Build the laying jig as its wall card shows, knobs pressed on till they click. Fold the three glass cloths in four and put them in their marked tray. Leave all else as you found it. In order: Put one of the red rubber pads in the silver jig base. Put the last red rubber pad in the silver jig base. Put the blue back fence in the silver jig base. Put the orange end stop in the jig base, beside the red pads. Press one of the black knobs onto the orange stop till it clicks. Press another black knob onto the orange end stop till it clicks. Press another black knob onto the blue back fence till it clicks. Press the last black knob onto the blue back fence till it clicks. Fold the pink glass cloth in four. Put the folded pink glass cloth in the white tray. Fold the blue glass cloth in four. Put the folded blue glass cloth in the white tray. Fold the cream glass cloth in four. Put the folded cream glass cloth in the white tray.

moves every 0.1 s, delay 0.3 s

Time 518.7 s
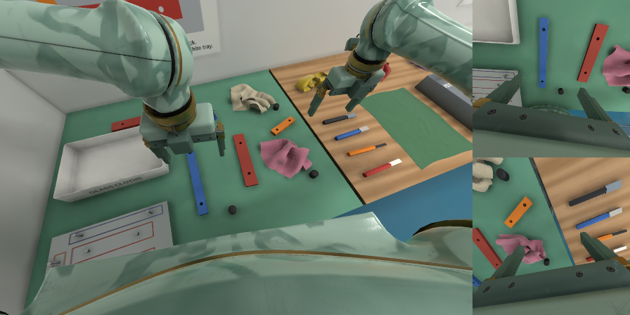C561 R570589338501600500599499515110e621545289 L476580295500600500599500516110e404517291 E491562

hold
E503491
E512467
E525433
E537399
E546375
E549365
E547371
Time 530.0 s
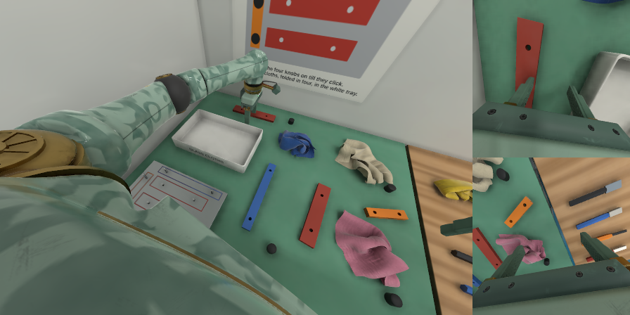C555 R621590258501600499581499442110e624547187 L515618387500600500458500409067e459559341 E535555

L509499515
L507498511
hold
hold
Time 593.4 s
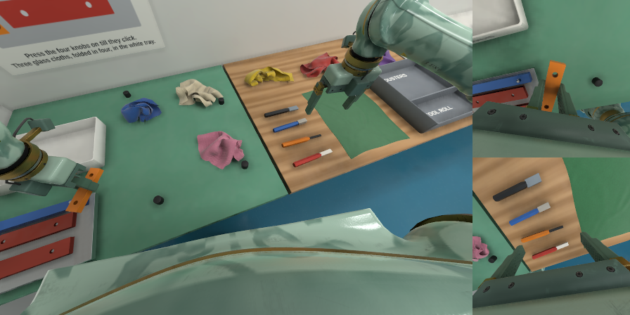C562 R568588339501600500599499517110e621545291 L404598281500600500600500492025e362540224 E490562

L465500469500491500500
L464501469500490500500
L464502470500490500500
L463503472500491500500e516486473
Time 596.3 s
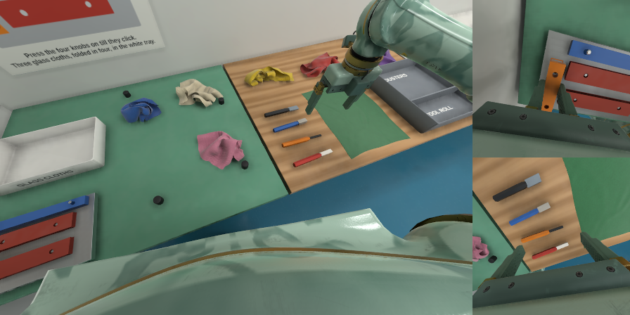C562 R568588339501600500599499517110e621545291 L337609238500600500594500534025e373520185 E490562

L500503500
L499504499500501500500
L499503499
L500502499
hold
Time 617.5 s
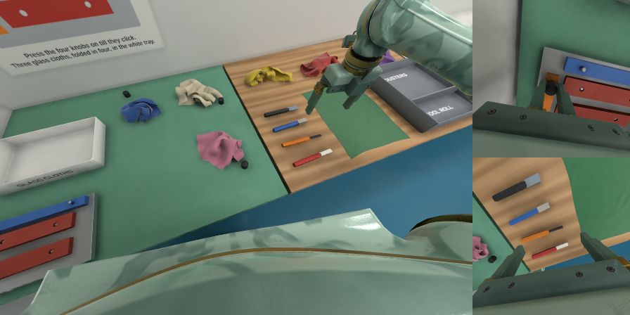C562 R568588339501600500599499517110e620545291 L334612245500600499594500534022e369523192 E490562

L501509499
hold
L501510499
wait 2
L501508499500500499500
L501506499
L501504499
L501502499
L501501499
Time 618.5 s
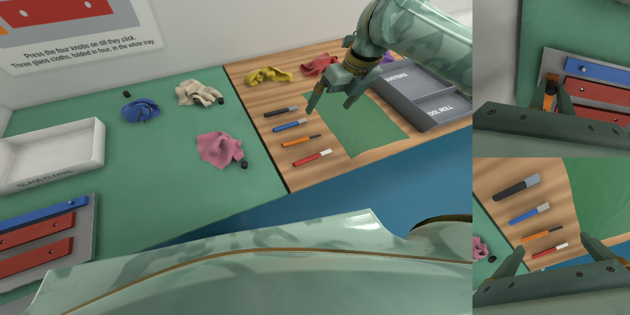C562 R568588339501600500599499517110e620545291 L334612245499600500594501534022e369523191 E490562

L501499499
hold
L501498499
hold
hold
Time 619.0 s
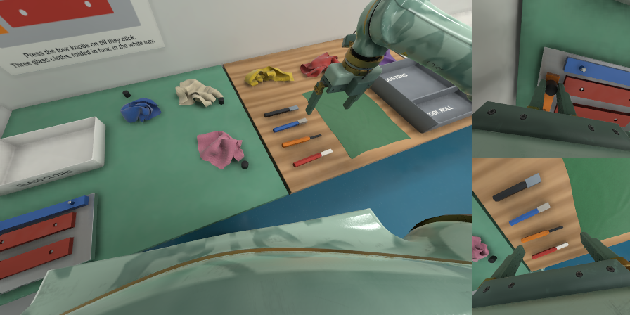C562 R568588339501600500599499517110e621545291 L335612245500600500594500534022e370522191 E490562

hold
hold
hold
L501499499500500500500
hold
hold
hold
L500499499500500500500
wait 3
L500499500500500500522
hold
hold
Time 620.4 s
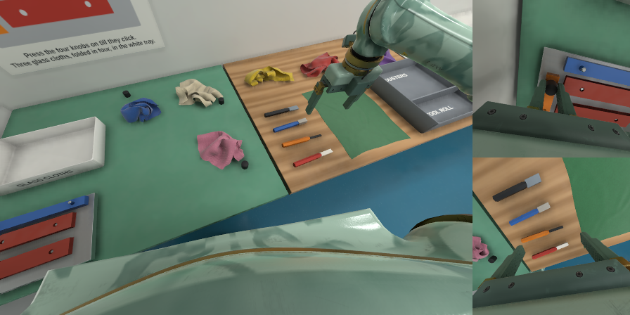C562 R568588339501600500599499517110e621545291 L335612245499600500594501534022e369522191 E490562

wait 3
L501499499
L501495499
L500490499500500499500
L500486500
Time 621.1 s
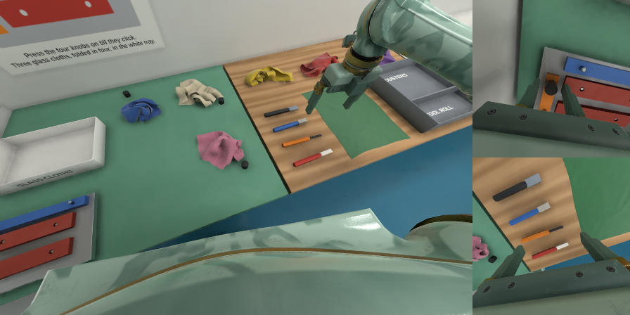C562 R568588339501600500599499517110e621545291 L335611245499600500594501534044e369522191 E490562

L500484500
L500486500
L500490500
L500495500
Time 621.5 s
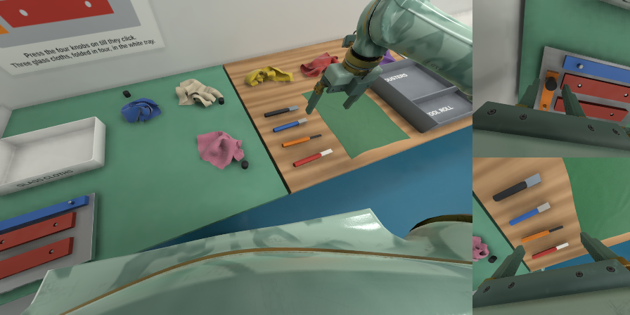C562 R568588339501600500599499517110e621545291 L335607245500600500594500534044e370521190 E490562

hold
hold
L509498504
L518496510
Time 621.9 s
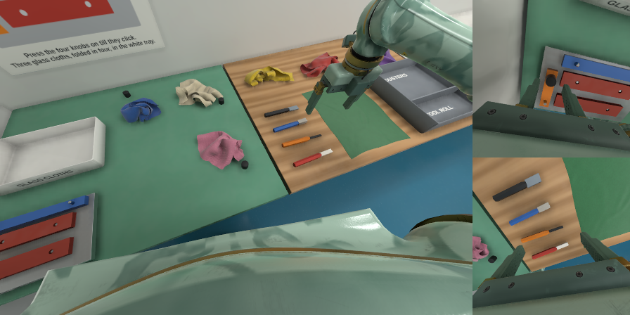C562 R568588339501600500599499517110e621545291 L335604245500600500594500534044e371520189 E490562

L528493517500501500500
L536492521e499499502
L540492523500502499500e498501504
L540493523500502499500e497500506
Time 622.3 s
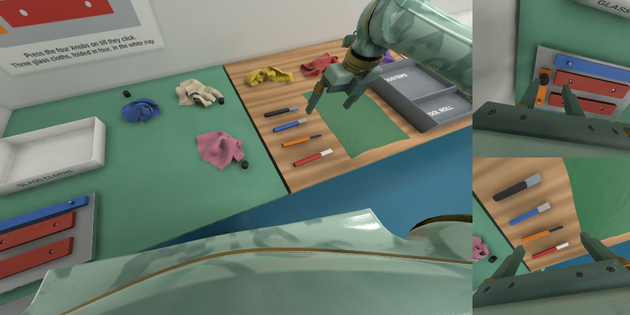C562 R568588339501600500599499517110e621545291 L339603248500600500594500534044e371519189 E490562

L540495523500503499500e495503510
L540496523500503500500
L541498523500503500500
L542500523500503499500
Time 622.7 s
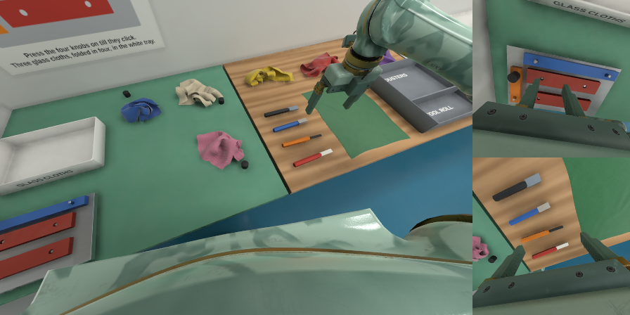C562 R568588339501600500599499517110e621545291 L356600258500600500595500531044e370518191 E490562

L542501522500503499500
L541500522500503499500
L541500522500503500500
L541500523500504500500
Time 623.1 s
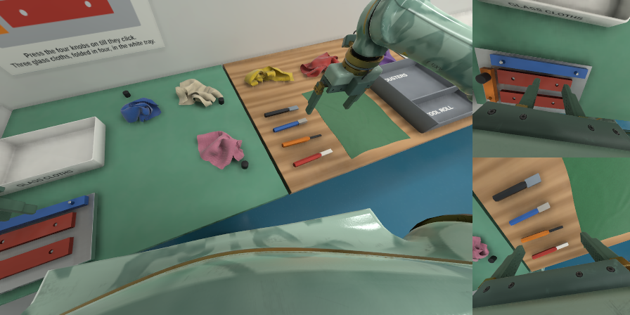C562 R568588339501600500599499517110e621545291 L373599267500600500596500527044e367521198 E490562

L541501523500504500500
L541501522500503499500
L541501522500503499500
L541500523501503500500e503530546
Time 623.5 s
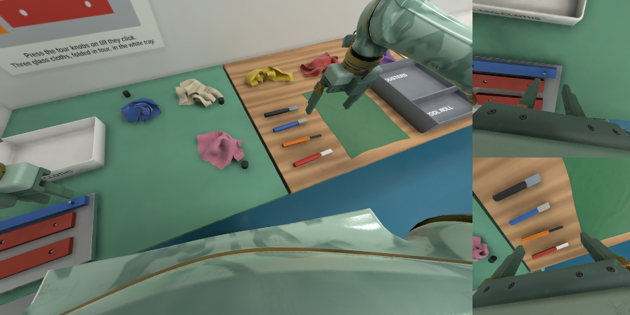C562 R568588339501600500599499517110e621545291 L391599277500600499598500522044e363530210 E490562

L542500523501503500500e507525549
L542500521500503500500e510522549
L543500518500503500500e514521548
L543500516500504500500
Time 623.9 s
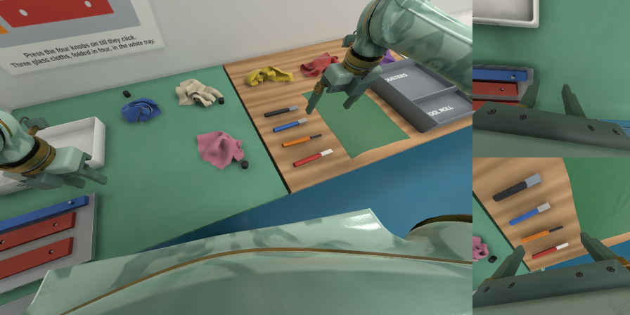C562 R568588339501600500599499517110e621545291 L408600287500600500598500518044e362543228 E490562

L544501514500504499500
L545501511500504499500
L546501509500504500500
L546500507501504500500
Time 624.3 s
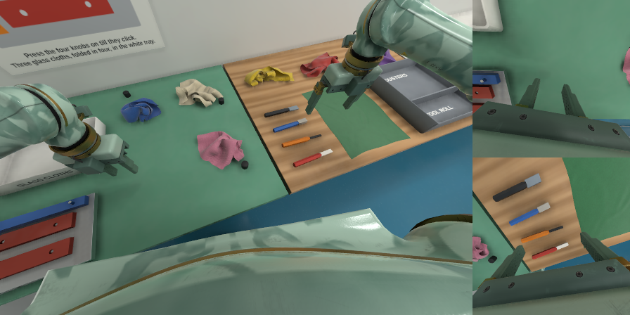C562 R568588339501600500599499517110e620545291 L426600294500600499599500513044e368552248 E490562

L546500506501504500500e530508538
L546501506500504499500
L547501506500504499500
L546501507500503499500
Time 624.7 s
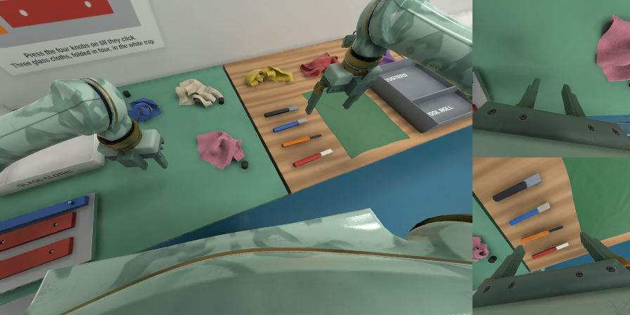C562 R568588339501600500599499517110e620545291 L445601298500600500600500507044e379555267 E490562

L547501506500503500500e540504530
L547501506500504500500e542505526
L547500507501504499500e542503523
L547500507501504499500e542502519
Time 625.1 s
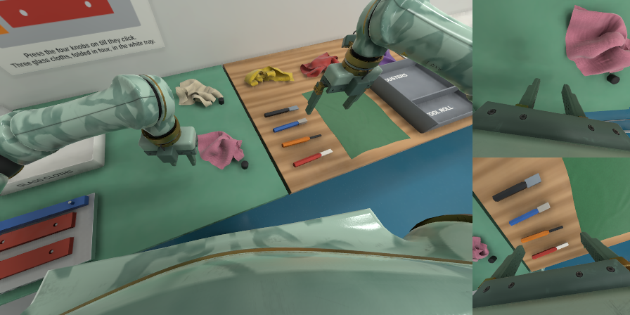C562 R568588339501600500599499517110e620545291 L465601301500600499600500502044e394557282 E490562

L547501506500504499500e544503516
L545503506500504499500e542505512
L542511505501503499500e540512507
L536519504501502499500e535518501
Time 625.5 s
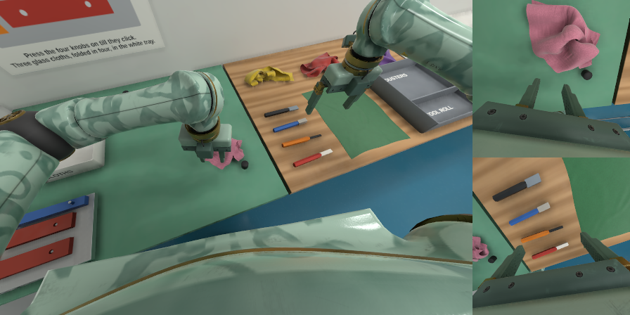C562 R568588339501600500599499517110e620545291 L485602304500600499600500496044e412558292 E490562

L528521503500502499500
L519517502
L509510502
L502504501
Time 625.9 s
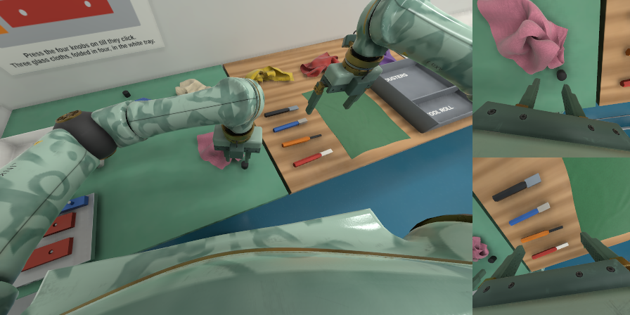C562 R568588339501600500599499517110e620545291 L502607306500600499600500492044e429562295 E490562

hold
hold
hold
L500502500501499500500
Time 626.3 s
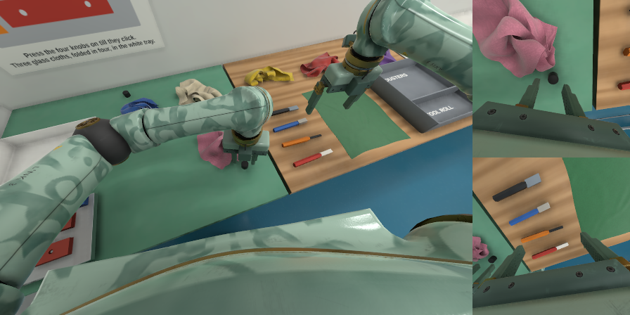C562 R568588339501600500599499517110e620545291 L505611306500600499600500492044e435565294 E490562

L501505501501498500500
L501508502500497500500
L502510502500496500500
L502510502500496500500
L501510502501496500500
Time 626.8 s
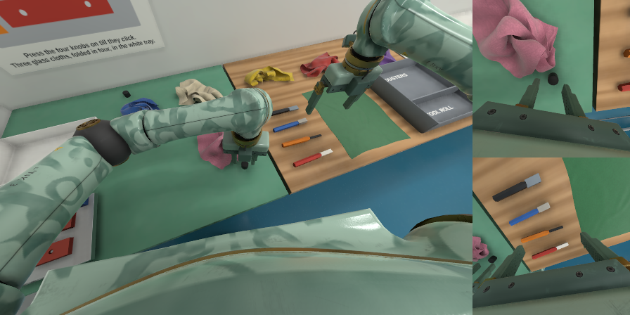C562 R568588339501600500599499517110e621545291 L506612307500600500600500493044e435566294 E490562

L500511501
L500511500500499500500
L500508500e502509495
L500506500
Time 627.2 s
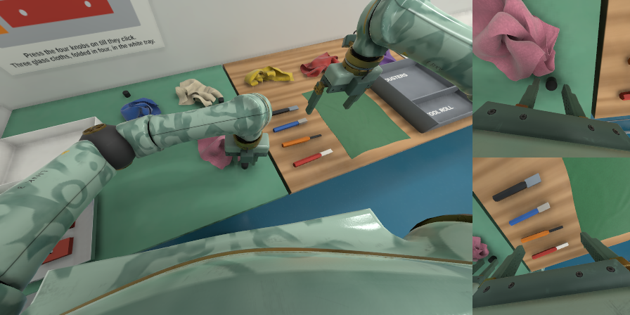C562 R568588339501600500599499517110e620545291 L506616308500600500600500499044e435569293 E490562

L500503500
hold
hold
L500500499500500500460
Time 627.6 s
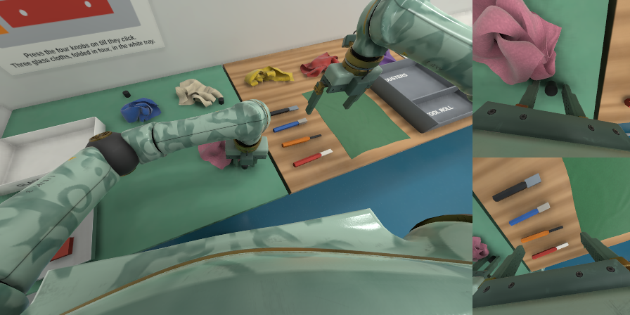C562 R568588339501600500599499517110e620545291 L506620308500600500600500499044e436572291 E490562

L500500499500500500460
L500500499500500500477
L500499500
hold
